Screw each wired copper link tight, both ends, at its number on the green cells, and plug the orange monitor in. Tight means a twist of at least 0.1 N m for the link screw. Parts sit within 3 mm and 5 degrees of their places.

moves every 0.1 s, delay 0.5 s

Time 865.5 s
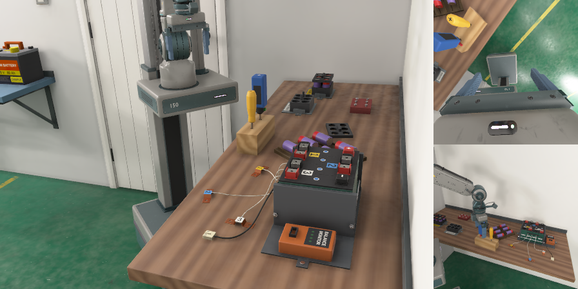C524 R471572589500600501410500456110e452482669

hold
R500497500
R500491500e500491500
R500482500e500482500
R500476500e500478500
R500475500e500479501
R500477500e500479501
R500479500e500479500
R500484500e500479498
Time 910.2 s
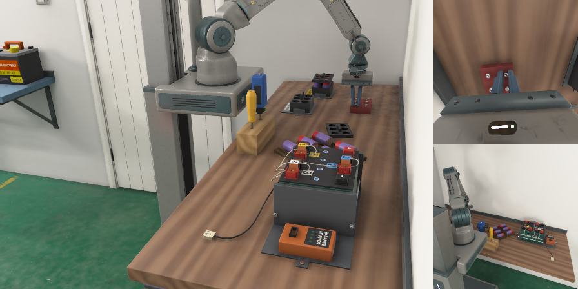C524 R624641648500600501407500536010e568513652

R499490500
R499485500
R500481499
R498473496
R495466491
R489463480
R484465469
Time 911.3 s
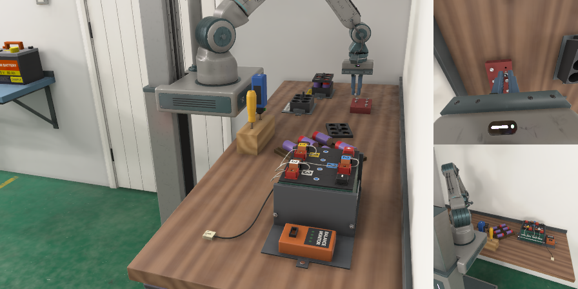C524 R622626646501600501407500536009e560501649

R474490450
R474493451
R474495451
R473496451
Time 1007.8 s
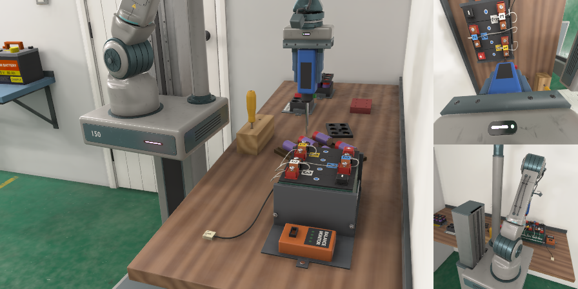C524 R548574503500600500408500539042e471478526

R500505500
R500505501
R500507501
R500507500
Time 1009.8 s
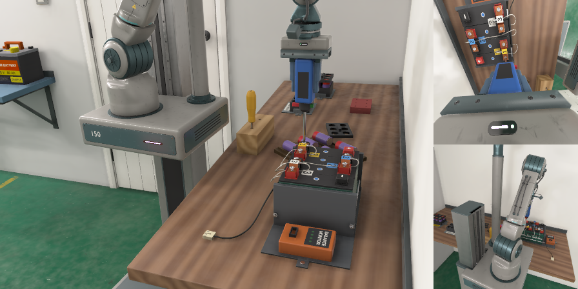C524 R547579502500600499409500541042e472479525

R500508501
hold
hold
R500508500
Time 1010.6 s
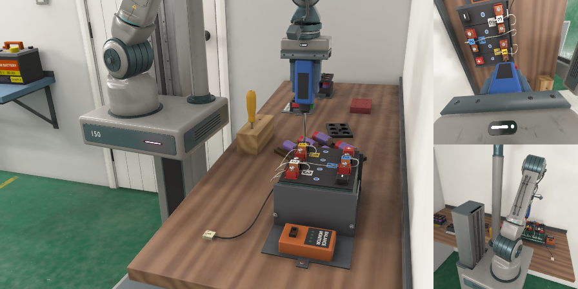C524 R547580502500600499408500540042e472479524

hold
hold
R499504500500499500500
R499500500500497500500
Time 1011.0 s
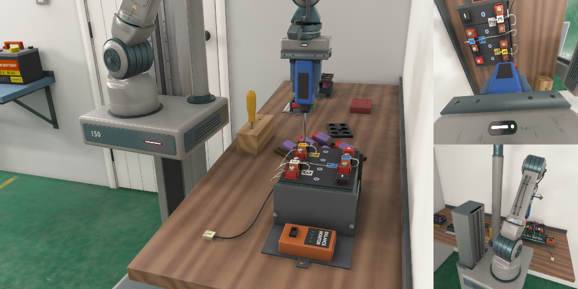C524 R547580502500600499408500539042e472479524

R500496500500497500500
R499491500
R499486499500501500500
R498485496500502500500
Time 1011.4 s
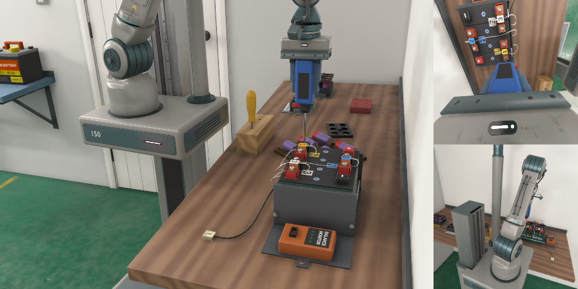C524 R547580502500600499408500539042e472479524

R496487489500502500500
R493491482500502500500
R491497478500502500500
R491502478500502500500
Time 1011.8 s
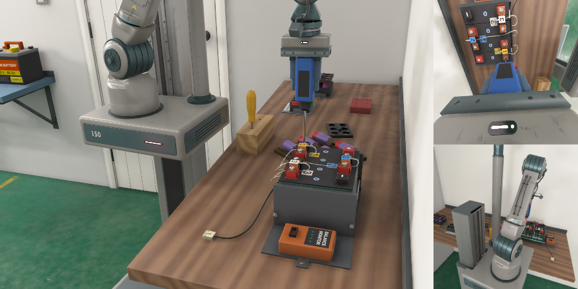C524 R546577502500600500407500536042e471479525

R494506484
R496509490500501500500
R498509496
R499507499
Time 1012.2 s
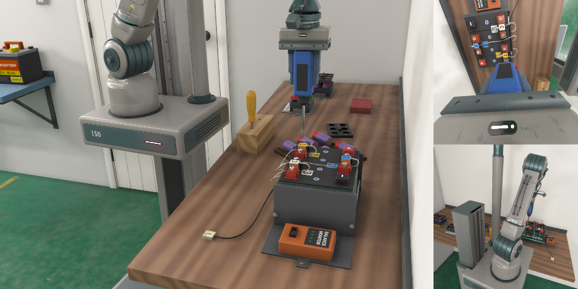C524 R544573495500600500408500539042e469478524

R499506500
R499506501
R499506500
R499507500
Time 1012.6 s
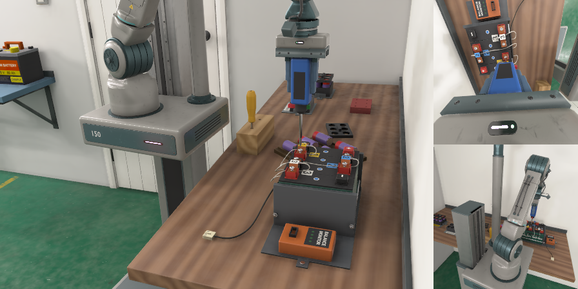C524 R542576490500600500409500541042e469479521

R500508499
hold
hold
R499509499
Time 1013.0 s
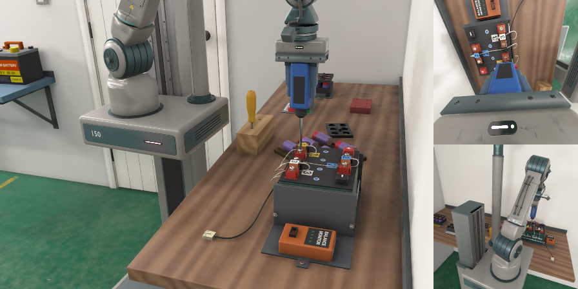C524 R542578490500600500409500541042e469479521

hold
hold
hold
hold
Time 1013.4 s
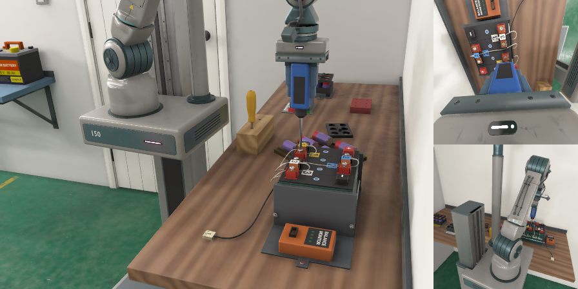C524 R542578490500600500409500541042e470480520

R499509500
hold
hold
R500509499
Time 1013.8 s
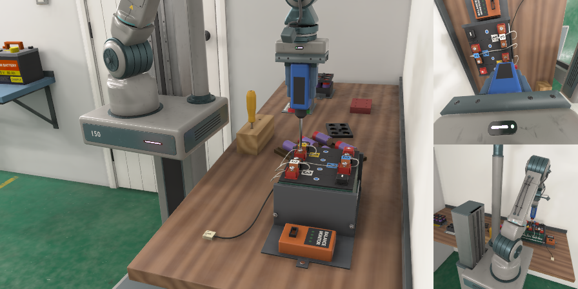C524 R542579490500600500409500541042e470480520

hold
hold
R499509499
hold
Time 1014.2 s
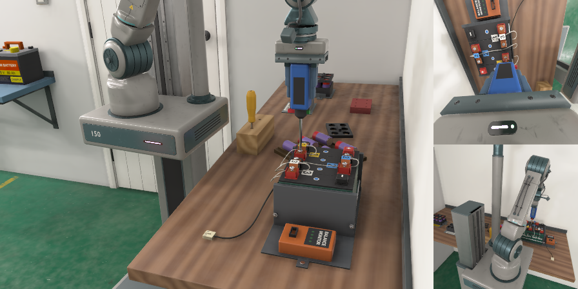C524 R542579490500600500409500541042e470480521

hold
hold
hold
hold
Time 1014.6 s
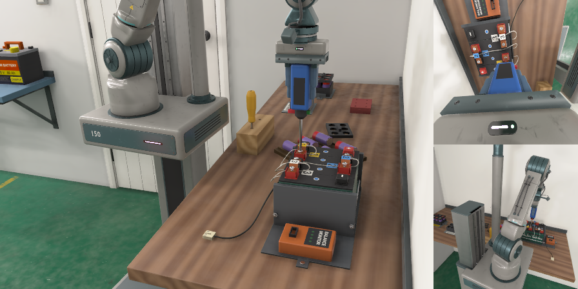C524 R542579490500600500409500541042e470480520

hold
hold
hold
hold
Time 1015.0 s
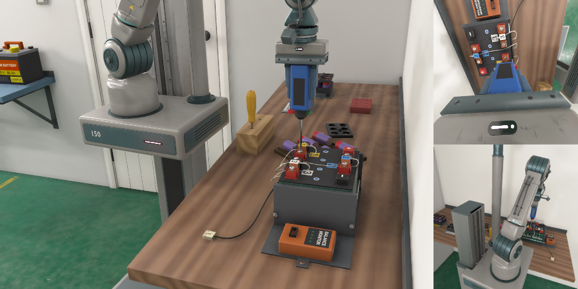C524 R542580490500600500409500541042e470480520

hold
hold
hold
R499504499500499500500
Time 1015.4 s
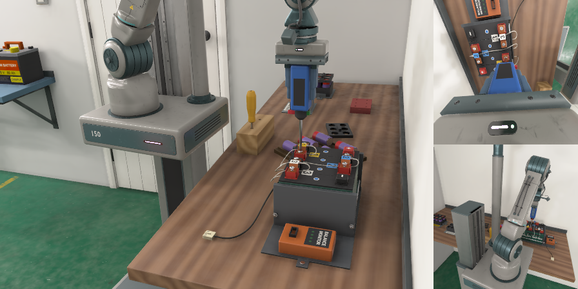C524 R542580490500600500408500540042e470480520

R499500499500497500500
R499496500500497501500
R499491500
R499486499499501500500
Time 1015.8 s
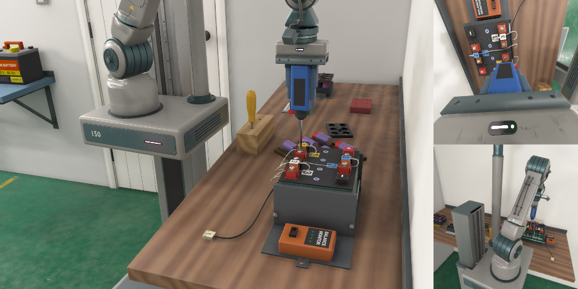C524 R542580490500600500408500539042e470480520

R498485496500502500500
R496488489500502500500
R494491483500502500500
R492496479500503500500
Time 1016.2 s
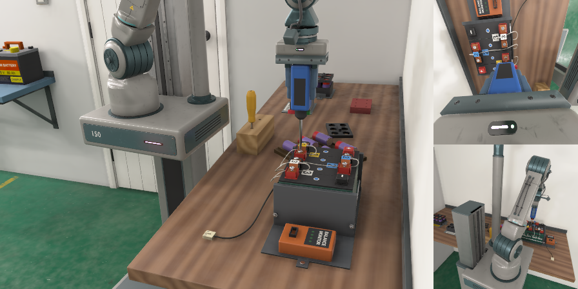C524 R542579490500600500407500536042e469480520

R491501479
R493507484
R496509491
R498509496
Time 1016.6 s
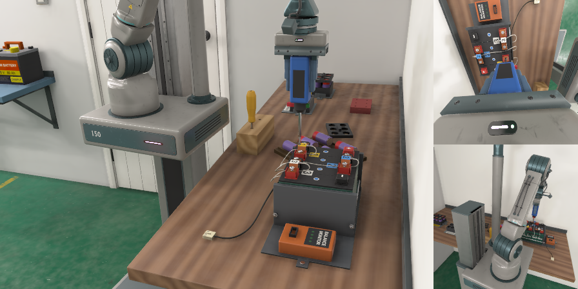C524 R541574486500600500408500538042e468479521

R499507499
R500506500
R500505501
R499506500
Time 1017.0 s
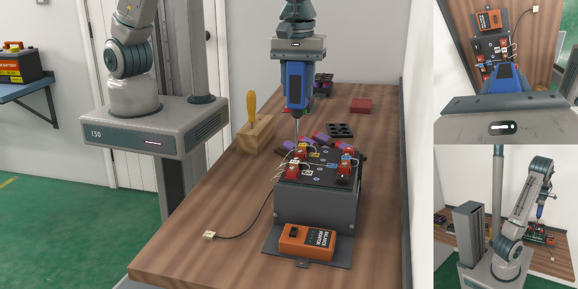C524 R538575479500600500408500540042e467480518

R499507500
hold
R500508500
hold
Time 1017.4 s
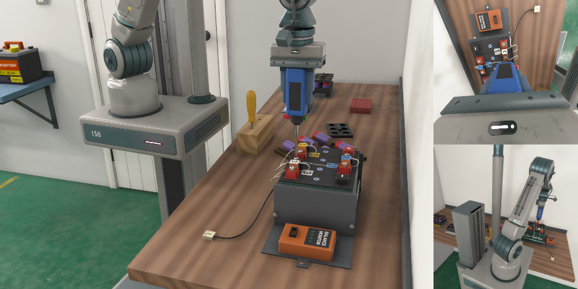C524 R538578478500600500408500540042e468481516

R499508500
hold
R499509499
hold
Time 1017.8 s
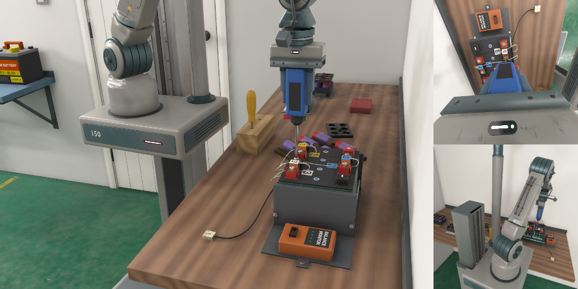C524 R538578478500600500408500540042e468481516

hold
hold
R499509500
hold
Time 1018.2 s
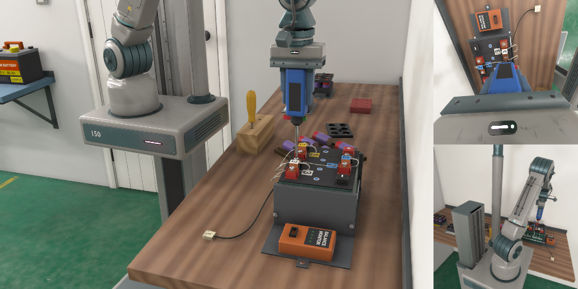C524 R538579478500600500408500540042e468481516

hold
hold
hold
R499509500
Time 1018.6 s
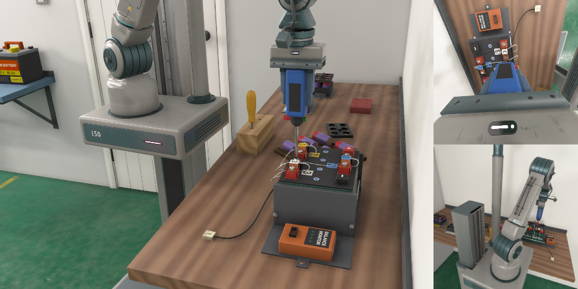C524 R538579478500600500408500540042e468481516

hold
hold
hold
hold
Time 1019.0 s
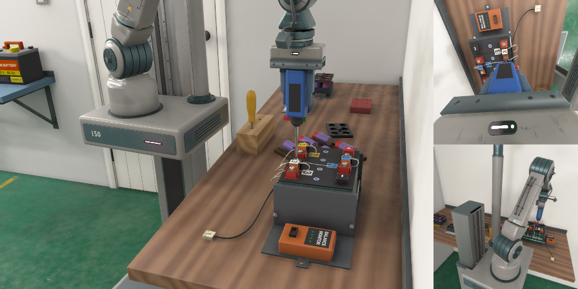C524 R538579478500600500408500540042e468481516

hold
hold
hold
hold
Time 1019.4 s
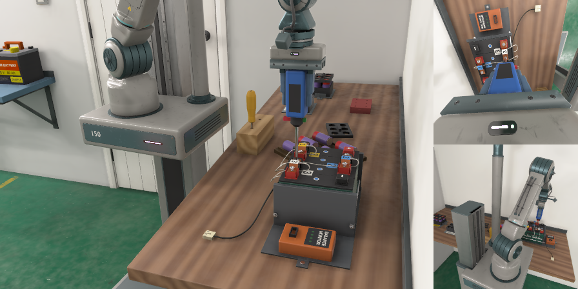C524 R538579478500600500408500540042e468481516

hold
hold
hold
R499507499500503500500
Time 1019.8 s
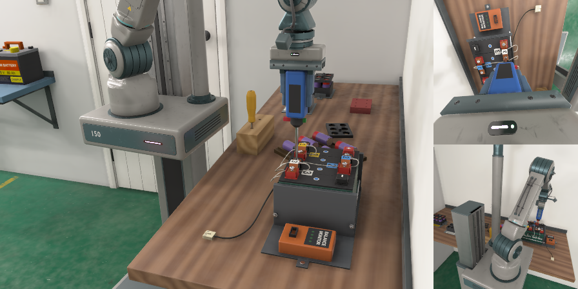C524 R538580478500600500408500540042e469481516

hold
R499504499500500500500
R499500500500497500500
R499496500
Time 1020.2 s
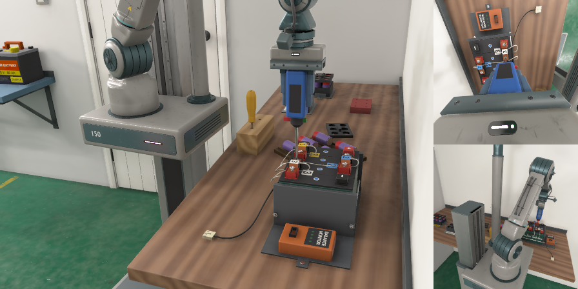C524 R538580478500600500408500538042e469481516

R499491500
R499485498
R498484496500501501500
R496487489500502500500
R494492483500503500500
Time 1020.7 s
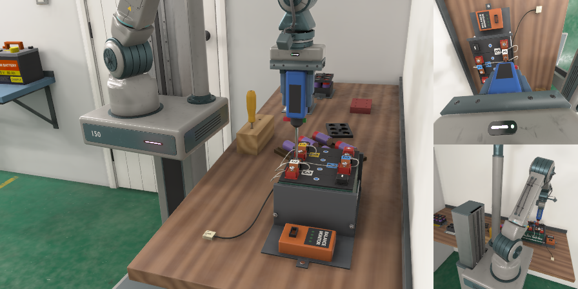C524 R538580478500600500407500537042e468481516

R491497479500503500500
R492501479500502500500
R494506484
R496509490
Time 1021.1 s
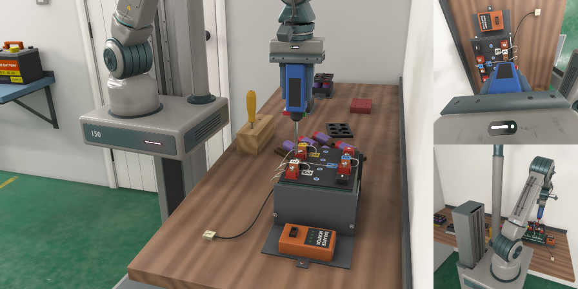C524 R537574477499600500407500537042e467480516

R498509496
R499507499
R500506500
R500506501
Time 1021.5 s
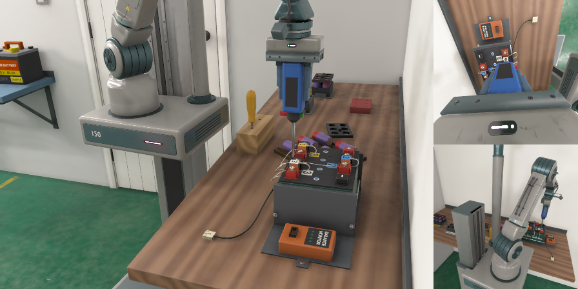C524 R535573469500600500408500540042e466481514

R499506501
R499507500
hold
R500508499
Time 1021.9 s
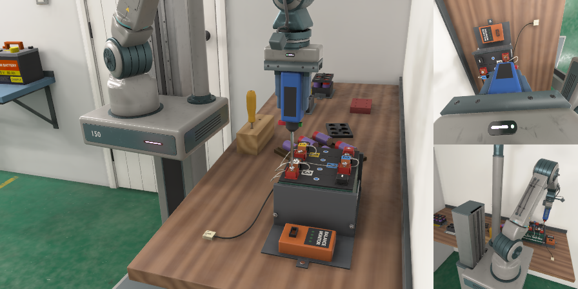C524 R534577466500600500408500540042e467482512

hold
hold
R499508500
hold
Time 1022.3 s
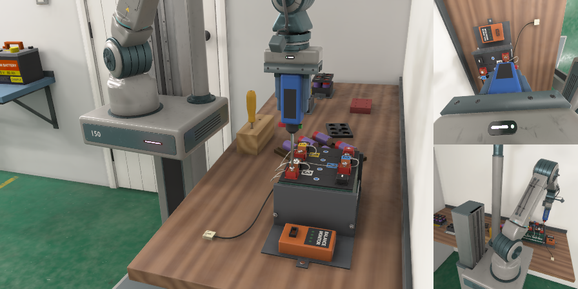C524 R534578466500600500408500540042e467482511

hold
R500508499
hold
hold
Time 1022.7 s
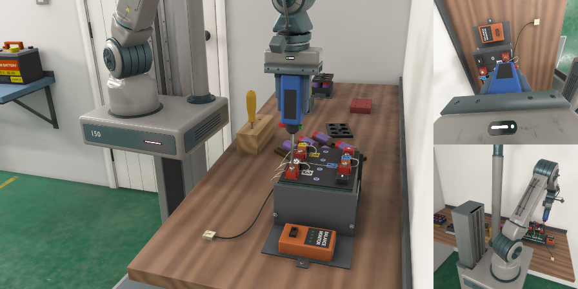C524 R534579466500600500408500540042e467483511

R499508500
R499508500
hold
R500508499
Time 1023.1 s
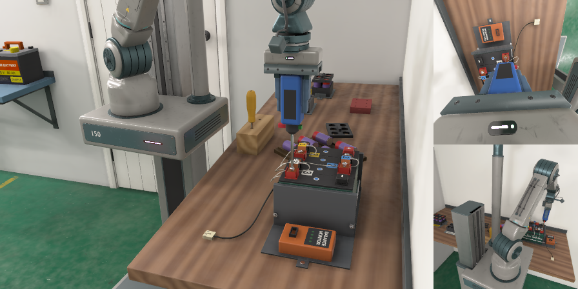C524 R534579466500600500408500540042e467483511

hold
hold
R499508500
R499508500
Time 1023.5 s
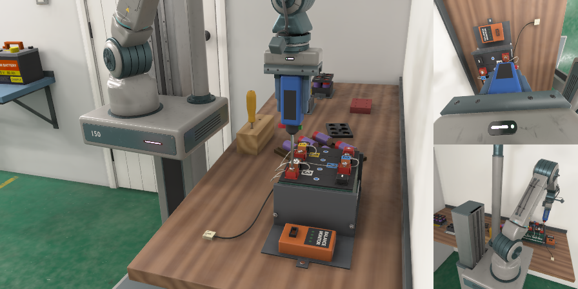C524 R534579466500600500408500540042e467483511

hold
R500508499
hold
hold
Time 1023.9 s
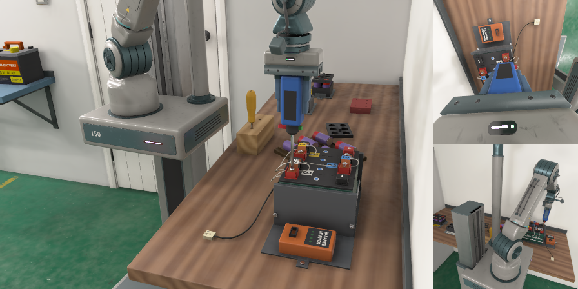C524 R534579466500600500408500540042e468483511

hold
hold
hold
hold
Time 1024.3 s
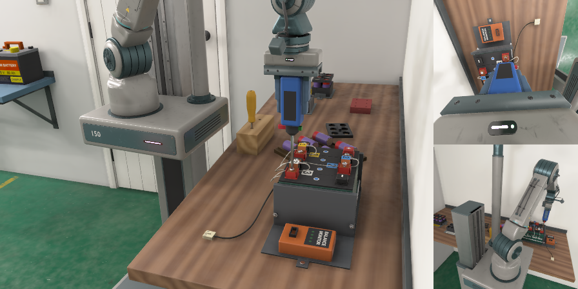C524 R534580466500600500408500540042e467483511

hold
hold
R499504500500500500500
R499500500500497500500
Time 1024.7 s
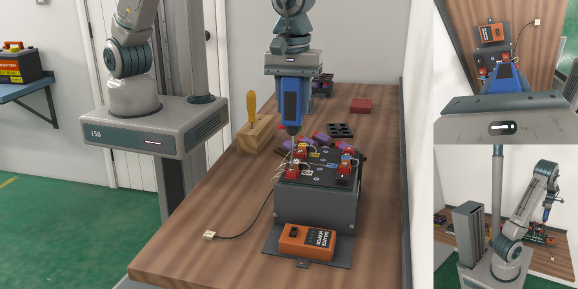C524 R534580466500600500408500539042e468483511

R499495500
R500490500
R502485500499501500500
R505485501
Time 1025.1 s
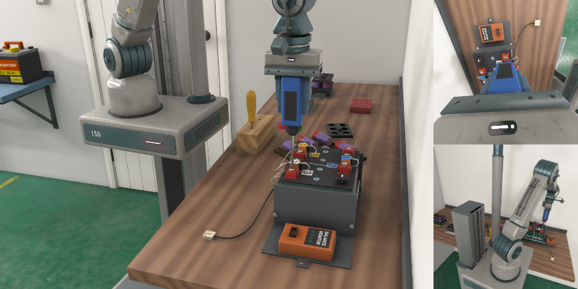C524 R534580466500600500408500538042e467483511

R512488501500502500500
R520492502500503500500
R529496502500503500500
R535498502500502500500
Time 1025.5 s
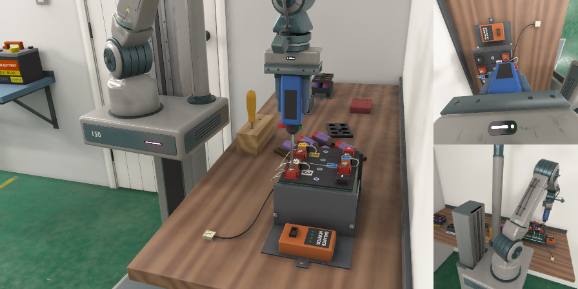C524 R534577466500600500407500536042e467482512

R538499503
R538500503
R533501503
R527502502
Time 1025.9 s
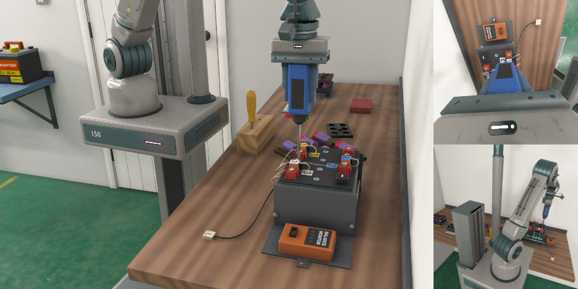C524 R539573467500600500408500539042e469483512

R518505501
R511509501
R504509500
R501507500
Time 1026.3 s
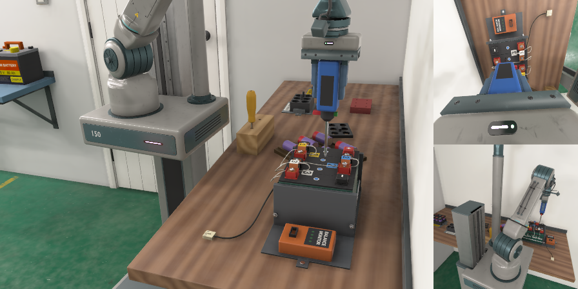C524 R555573468499600500409499540042e480491509

R500506500
R499506501
R499506500
R499507500
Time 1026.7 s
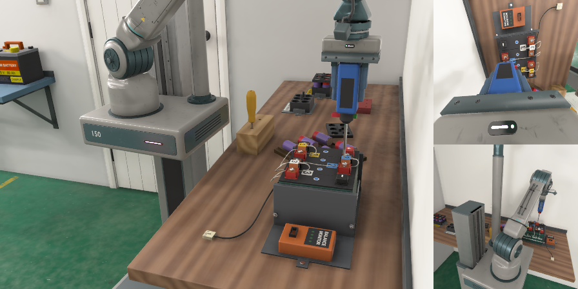C524 R563576468499600500409500540042e487498508

R500508499
hold
hold
R500509500
